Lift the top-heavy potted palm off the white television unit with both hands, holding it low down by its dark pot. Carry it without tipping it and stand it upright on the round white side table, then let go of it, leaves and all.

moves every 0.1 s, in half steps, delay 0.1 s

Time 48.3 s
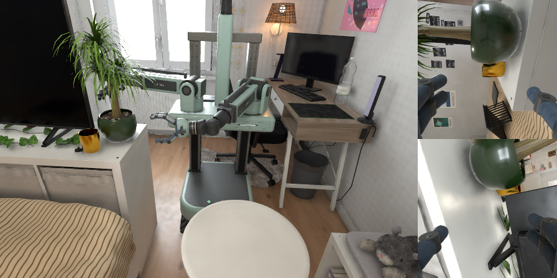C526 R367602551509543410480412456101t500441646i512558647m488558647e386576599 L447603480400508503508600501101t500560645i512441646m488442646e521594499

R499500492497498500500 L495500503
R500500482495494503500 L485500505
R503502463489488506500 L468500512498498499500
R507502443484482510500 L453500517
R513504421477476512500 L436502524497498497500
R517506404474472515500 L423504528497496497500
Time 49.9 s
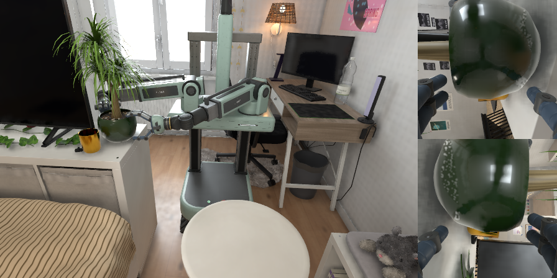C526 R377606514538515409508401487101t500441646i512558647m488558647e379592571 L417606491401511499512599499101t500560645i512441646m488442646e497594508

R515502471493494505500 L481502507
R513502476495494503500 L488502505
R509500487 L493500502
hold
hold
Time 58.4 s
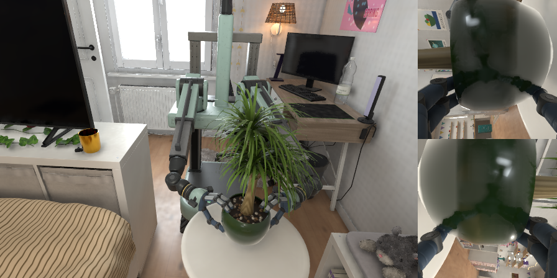C526 R520649398579514441517401500086t500440646i512544648m488542648e473630457 L556650400415513448513599503087t500566644i512461647m488462647e601631453

R526542501 L486546498
R523532501 L483536498
R523526501 L482528500
R521520503 L482522500
R519514503 L483518501
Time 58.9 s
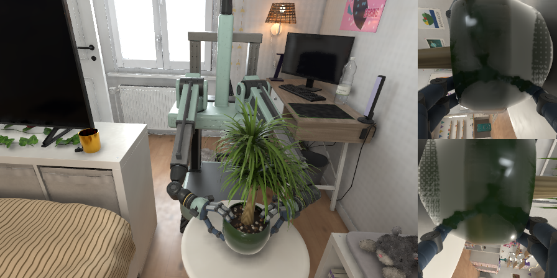C526 R520658397580514441517401500086t500440646i512544648m488542648e473637456 L557658399416513448513599503087t500566644i512461647m488462647e601638453

R516512503 L486516501502502504500
R513510501501498493500 L487514502
R513510501 L489514501
hold
hold
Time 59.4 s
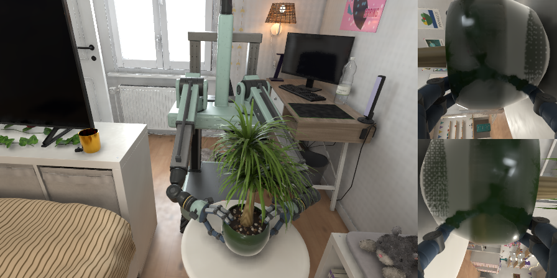C526 R520660397580513441515401499085t500443646i512547648m488545648e473640455 L557660400416513448513599504087t500561645i512456648m488457648e602640452

hold
R516500500 L489506501t500479502
Rm500484499
Ri500483499 Li500518498m500518498
R513500501t500513501i500492500m500492500 L492506501t500490502i500509500m500509500
R507498501t500499500i500500501m500500501 L499506502t500501500i500501500m500501500
R497498500t500498500i500502500m500502500 L507504504t500502500i500498500m500498500
R483496501t500496500i500504500m500504500 L519502506t500504499i500496500m500496500
R465496501501498496500t500491499i500511499m500513499 L536500510500500506500t500508500i500489500m500488500
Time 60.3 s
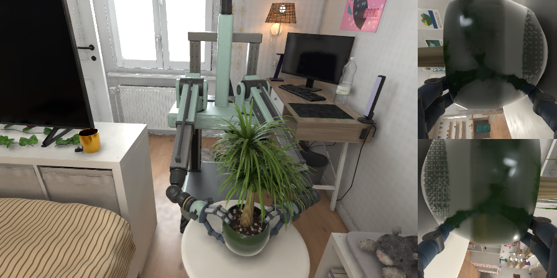C526 R520660397580512442515401499089t500442646i512549648m488547648e472641455 L557661400415513449513599504091t500561645i512452648m488453648e602641452

R446494504t500491499i500513499m500515499 L553496515i500484499m500483499
R428492509500500494500t500496500i500510499 L567492524499502504500t500502501i500487499m500486499
R415490516i500505499 L580490533499502504500t500498501i500494499m500494499
R400488524498500493500t500502500 L591488545498504506500t500496500m500499499
R392486530498500493500t500502500 L602486554t500497500
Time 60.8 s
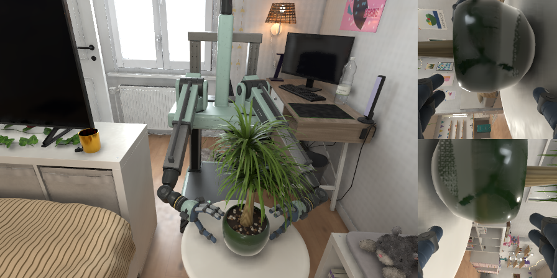C526 R508659399581510442512401499110t500434646i512562647m488562647e460641456 L569660404415510449510599503112t500566645i512437647m488437647e614642456

R390484534498500493500 L600486558498502506500
R396482537 L596484560499502504500
R406484535500500497500 L583484554
R421484530500500497500 L570486548499502502500
R441488523 L554488536
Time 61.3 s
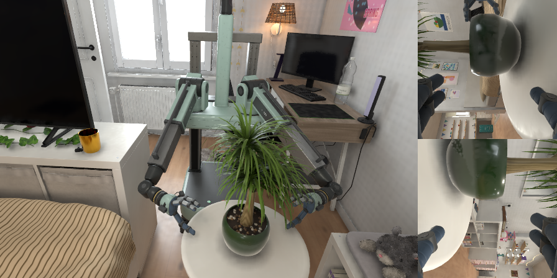C526 R489657405581507442508400500109t500436646i512562647m488562647e446641461 L586658414414507450507600502109t500564645i512437647m488437647e627641463

R459490517 L536492526
R475494510 L521494516
hold
L505498504
L502498501
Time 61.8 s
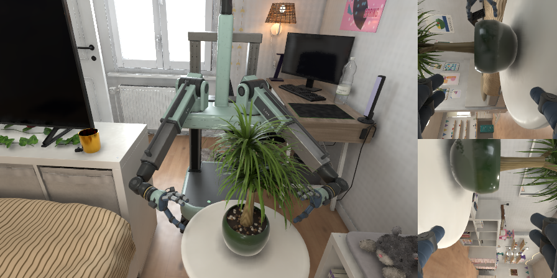C526 R481655408581506442507400500109t500436646i512562647m488562647e439640464 L593656419413507451507600502109t500564645i512437647m488437647e634640468

hold
hold
R500498500
hold
R499498502 L497498500
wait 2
R497498500 L499498502
hold
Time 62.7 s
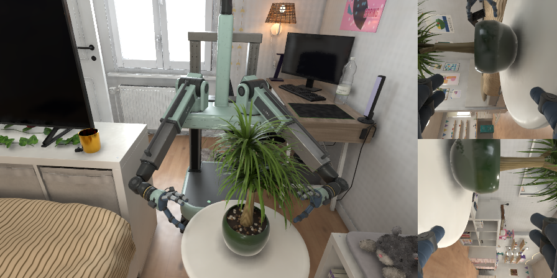C526 R480655408581506442507400500109t500436646i512562647m488562647e439640464 L593656419413507451507600502109t500564645i512437647m488437647e634640468

hold
hold
hold
hold
hold
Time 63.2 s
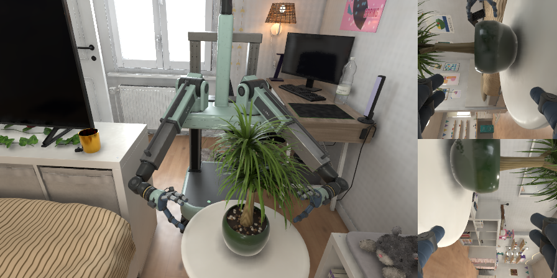C526 R480655408581506442507400500109t500436646i512562647m488562647e438640464 L593656420413507451507600502109t500564645i512437647m488437647e634640468

hold
hold
hold
hold
hold
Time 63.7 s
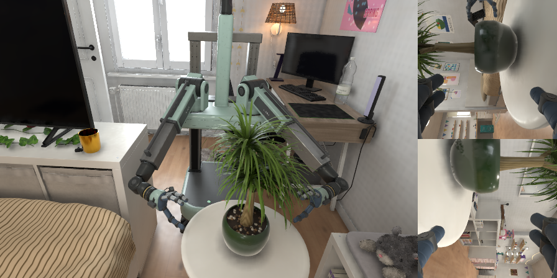C526 R480655408581506442507400500109t500436646i512562647m488562647e438640464 L593656420413507451507600502109t500564645i512437647m488437647e634640468

done
